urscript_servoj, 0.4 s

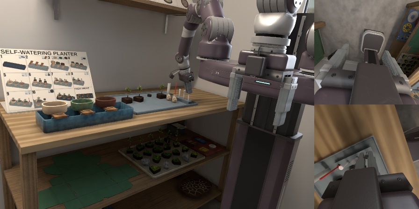R joints 121 49 35 69 -47 30 116, -244 -547 85, -36 9 -93, 25 97 0, 11. L joints -4 11 26 113 0 30 4, 377 167 252, 0 0 -100, 0 -100 0, 94. Torso joints 845. Base. Camera 850 383 380, -65 -71 -27, -76 65 10
servoj([2.1039, 0.8512, 0.6056, 1.1996, -0.8163, 0.5176, 2.0200]) # right
rq_move(224) # right
servoj([-0.0653, 0.1840, 0.4538, 1.9742, -0.0007, 0.5296, 0.0657]) # left
rq_move(0) # left
set_torso([0.845])
set_base([0.000, 0.000, 0.0000])

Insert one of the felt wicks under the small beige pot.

servoj([2.0918, 0.7287, 0.5926, 1.2942, -0.7592, 0.5489, 1.9527]) # right
rq_move(227) # right
set_base([0.000, 0.000, 0.0001])
